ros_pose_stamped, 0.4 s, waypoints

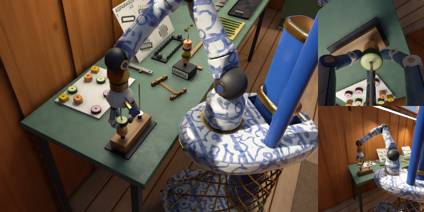R 430 -50 943, 0 0 -100, 97 -24 0, 38, tips 0 -27 146, 24 14 146, -23 13 146. Base. Camera 518 673 1676, -22 -70 -68, -96 27 3
pose: {position: {x: 0.4300, y: -0.0499, z: 0.9431}, orientation: {x: 0.788, y: 0.616, z: -0.001, w: 0.000}}
gripper: {position: 0.0381}
thumb: {thumb_x: 0.0000, thumb_y: -0.0271, thumb_z: 0.1460}
index: {index_x: 0.0242, index_y: 0.0138, index_z: 0.1461}
middle: {middle_x: -0.0226, middle_y: 0.0131, middle_z: 0.1459}
base: {forward: 0.0000, left: 0.0000, turn_left: 0.000}

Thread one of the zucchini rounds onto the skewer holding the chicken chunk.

pose: {position: {x: 0.4298, y: -0.0497, z: 0.9448}, orientation: {x: 0.791, y: 0.612, z: -0.003, w: 0.002}}
gripper: {position: 0.0394}
thumb: {thumb_x: 0.0000, thumb_y: -0.0285, thumb_z: 0.1461}
index: {index_x: 0.0254, index_y: 0.0144, index_z: 0.1462}
middle: {middle_x: -0.0238, middle_y: 0.0135, middle_z: 0.1460}
base: {forward: 0.0000, left: -0.0001, turn_left: 0.000}
